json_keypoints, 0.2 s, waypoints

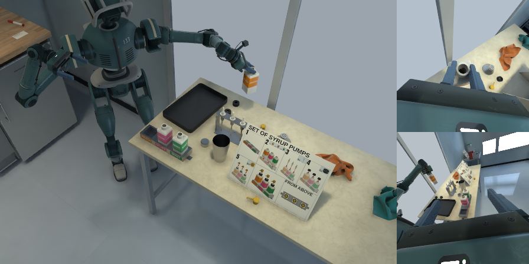R 320 -211 444, 64 73 -23, 75 -67 -3, 110. L 490 607 328, 20 74 -64, 96 -27 -1, 29. Base. Camera 1696 -224 1420, -62 27 -74, 39 92 1
{"right": {"points": [242.9, -298.5, 470.9, 271.6, -167.4, 445.8, 368.5, -254.0, 441.7]}, "left": {"points": [465.8, 517.8, 404.2, 513.3, 600.5, 327.3, 466.0, 613.7, 328.0]}, "base": [0.0, 0.0, 0.000]}

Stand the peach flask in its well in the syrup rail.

{"right": {"points": [242.9, -298.7, 470.8, 271.7, -167.7, 445.8, 368.6, -254.2, 441.6]}, "left": {"points": [464.6, 478.3, 435.0, 516.4, 557.5, 358.1, 476.2, 572.7, 358.7]}, "base": [0.1, -0.1, 0.000]}
